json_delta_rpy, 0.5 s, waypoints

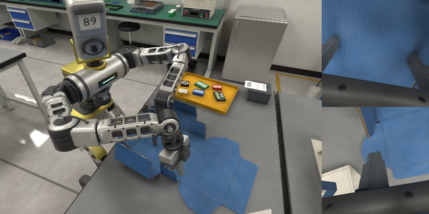R 594 -161 104, 28 0 -96, 0 100 0, 0. L 408 11 15, 1 0 -100, -1 100 0, 110. Base. Camera 752 -517 702, -43 64 -64, 83 56 1

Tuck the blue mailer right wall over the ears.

{"right": {"position": {"x": -4.1, "y": 3.9, "z": -35.0}, "rotation": {"roll": 0.0, "pitch": 4.2, "yaw": 1.4}}, "left": {"position": {"x": -1.6, "y": 0.6, "z": -10.9}, "rotation": {"roll": -0.3, "pitch": 0.5, "yaw": -0.4}}}
